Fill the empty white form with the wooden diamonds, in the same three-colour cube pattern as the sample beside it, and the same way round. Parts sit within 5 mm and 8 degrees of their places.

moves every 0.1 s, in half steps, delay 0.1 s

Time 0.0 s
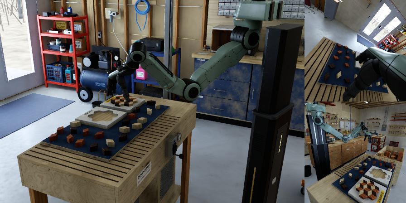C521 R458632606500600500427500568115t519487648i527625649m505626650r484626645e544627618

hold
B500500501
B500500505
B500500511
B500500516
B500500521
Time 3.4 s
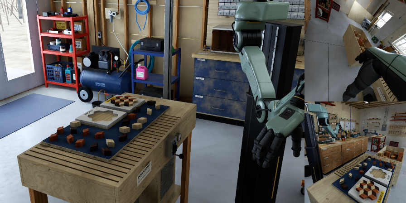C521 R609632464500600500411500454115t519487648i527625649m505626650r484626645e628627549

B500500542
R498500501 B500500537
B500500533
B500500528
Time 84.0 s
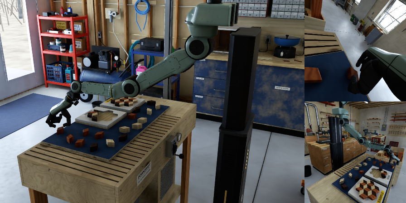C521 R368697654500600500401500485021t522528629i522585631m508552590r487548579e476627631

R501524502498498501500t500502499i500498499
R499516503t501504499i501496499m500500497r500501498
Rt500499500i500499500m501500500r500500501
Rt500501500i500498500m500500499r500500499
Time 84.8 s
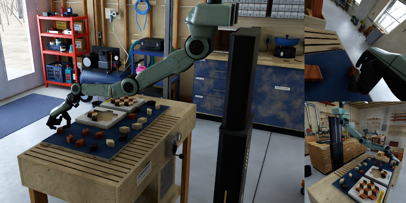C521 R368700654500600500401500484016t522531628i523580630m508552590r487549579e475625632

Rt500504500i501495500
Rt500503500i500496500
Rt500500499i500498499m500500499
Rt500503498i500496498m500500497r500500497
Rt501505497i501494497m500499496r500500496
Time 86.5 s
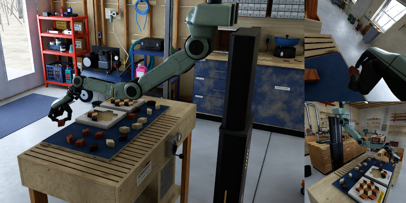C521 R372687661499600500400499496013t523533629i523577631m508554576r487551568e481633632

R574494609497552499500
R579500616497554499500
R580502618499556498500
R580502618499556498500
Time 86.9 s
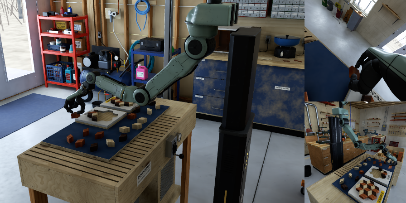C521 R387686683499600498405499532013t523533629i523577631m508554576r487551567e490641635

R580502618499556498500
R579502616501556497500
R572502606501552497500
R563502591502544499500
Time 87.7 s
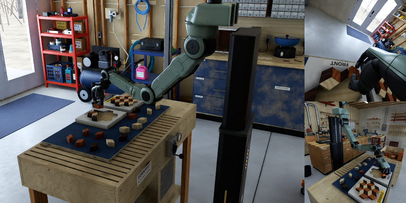C521 R413688721499600497443502582013t523533629i523577631m508554576r487551567e499642645

hold
hold
hold
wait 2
R500506500501498497500
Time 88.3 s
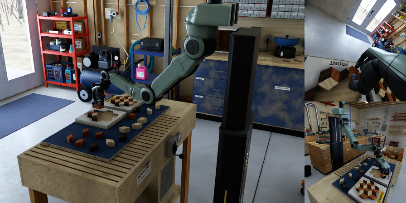C521 R413688721499600498443501582013t523533629i523577631m508554576r487551567e499642644

R500510500501494497500
R497514499
R497516499
R494514499
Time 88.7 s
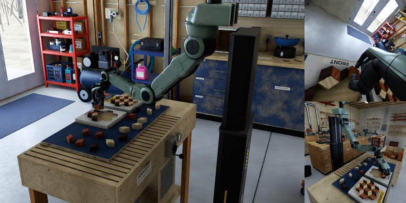C521 R413690721500600498441502580013t523533629i523577631m508554576r487551567e499642645

R494512499
R497510499
R500510500
R502510499t499506497
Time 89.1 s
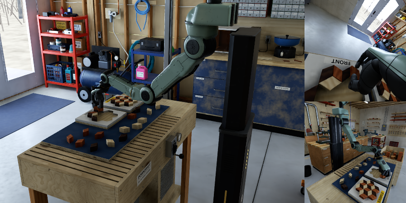C521 R412693720500600498441501580013t523533629i523577631m508554576r487551567e499642645

R500510500
R498508501
R498504501
R498502501
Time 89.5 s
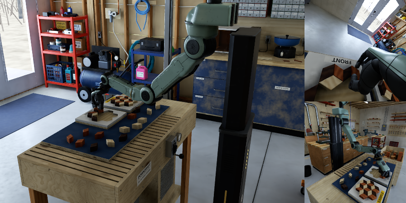C521 R412695720500600498441502580013t522533629i523577631m508554576r487551567e499642645

hold
hold
R500500500t500505498i501494498
R500502500t500502499i500498499
Rt500499500i500501500
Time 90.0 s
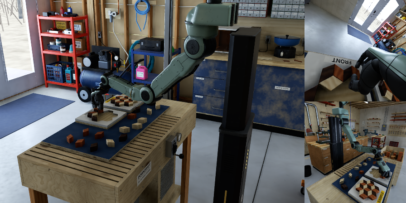C521 R411695721500600498441501580013t522533629i523577631m508554576r487551567e499642645

R500498500
R501484497t500498500i500501500
R499472491500496500500t500497500i499504500m500499504r500499504
R490472466500482500500t500495500i499506500m500498508r500498506
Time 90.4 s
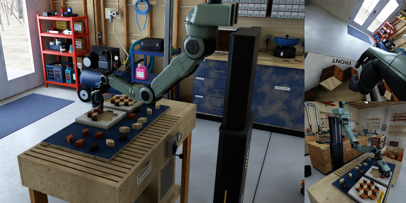C521 R411692720500600499440501580016t522531629i523579631m508554577r487551568e499642644

R482480435500468500500m500498509r500499508
R476492406500454500500m500500508r500499507
R470498386500444500500m500500506r500499506
R468500376500438500500r500499504
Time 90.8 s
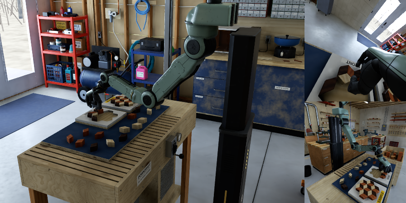C521 R406690701501600500417501556022t522527629i522584631m508552588r487549577e502648637

R468500376498438501500m500500502
R469502377498438501500
R466502377498438501500
R465500375497438499500
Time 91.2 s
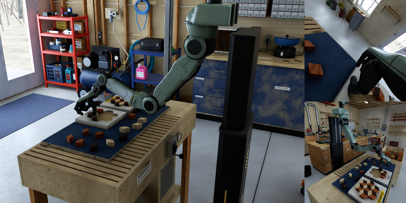C521 R399690673500600501401500511022t522527629i522584631m508552589r487548579e502651630

R468500376497438499500
R468500376498438501500
R467502378498440501500
R471508391497444499500
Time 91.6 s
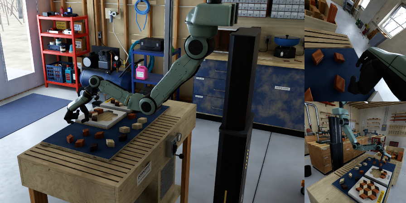C521 R393690646500600501406500465022t522527629i522584631m508552589r487548579e496649625

R475518405497452499500
R482526431498466501500
R490530459498480501500
R495522482497490499500
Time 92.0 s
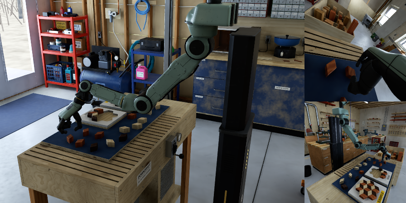C521 R389694630500600501419501441022t522527629i522584631m508552589r487548579e491646622

R497512495
R500504500498500501500
hold
hold
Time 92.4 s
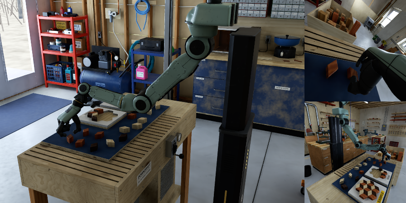C521 R389697629500600500421500439022t522527629i522584631m508552589r487548579e490645622

R500500500
R500502500t500502500i500498500
R500514500t500502499i500498499
R503524501500502500500t501504498i501496498m500500498r500500498
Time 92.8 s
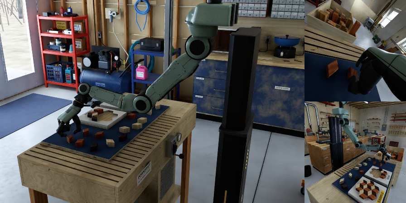C521 R389698629500600500421500439020t522529629i523583631m508552589r487548579e490646622

R503516501t500502500i500499500m500500501r500500501
Rt500501500i500498500m500500499r499500500
R500500500t500499501i500501501m500500501r500500501
Rt500500501
Rt500501500i500499500
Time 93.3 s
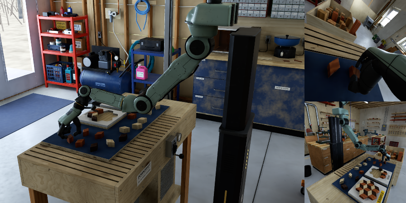C521 R389700629500600500420500440017t522530629i523581630m508552589r486548579e491646622

Rt500505500i500495500
Rt500505500
Rt500504500i500495500
Rt500498499i500499499
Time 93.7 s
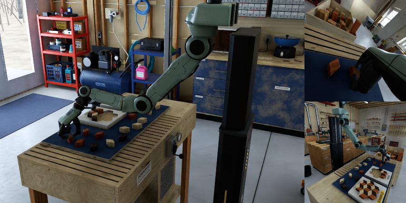C521 R389700629500600500420500440012t522534629i523578631m508552589r487548579e491646622

R500500500t501501498i501497498m500500499r500500499
Rt501504498i501495498m500500496r500500496
Rt501506498i501494498
Rm500500496r500500496
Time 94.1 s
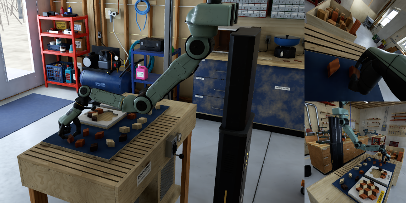C521 R389700629500600500420500440012t523533629i524577631m508552586r487548576e491646622

Rt500507497i501492497m500500496r500500497
Rm500500496r500500497
Rm500500496r500501497
hold
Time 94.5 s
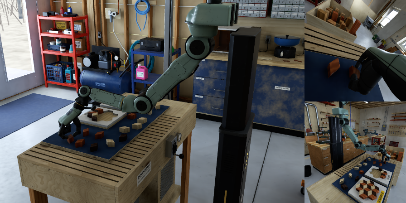C521 R389700629500600500420500440012t523533629i523578631m508552581r487549572e491646622

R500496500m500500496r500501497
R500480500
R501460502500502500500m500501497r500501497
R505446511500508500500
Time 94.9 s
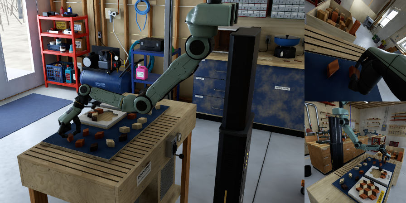C521 R389696629500600500420500440012t523533629i523578631m508553577r487550569e491646622

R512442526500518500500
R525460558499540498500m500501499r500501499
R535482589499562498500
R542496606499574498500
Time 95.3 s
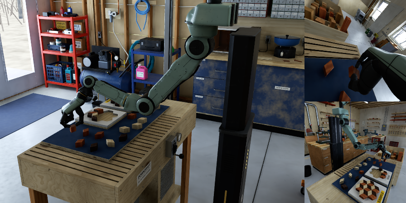C521 R393687639500600500408500461008t523537627i524573629m508554576r487551568e494648623

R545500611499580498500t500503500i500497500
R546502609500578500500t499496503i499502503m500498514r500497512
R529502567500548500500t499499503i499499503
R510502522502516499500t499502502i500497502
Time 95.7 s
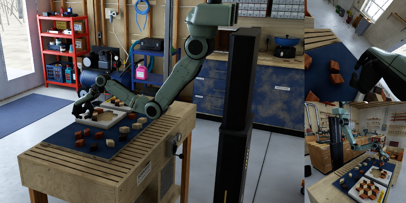C521 R402687662499600497402500518004t522538628i524571631m508552587r487548577e506655624

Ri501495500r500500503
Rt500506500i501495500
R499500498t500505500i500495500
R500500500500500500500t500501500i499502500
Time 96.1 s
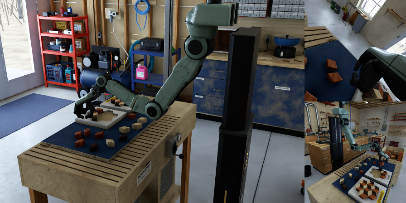C521 R402687663500600499402500519000t522544629i525564631m508552590r487548579e506655624

R500500496500506500500t500496500i499508500
R498502485500516500500t500492499i498512499
R491504468500530500500t500489501i498512499
R485506450502546499500t500489502i498511500
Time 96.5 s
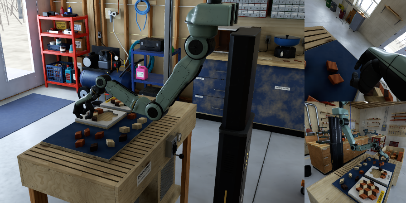C521 R401687659500600498405500531007t522537629i524576630m508552590r487548579e506656621

R484508441502554499500t500491500i499509500
R483514440503556501500
R482522443502556499500
R485528450502548499500
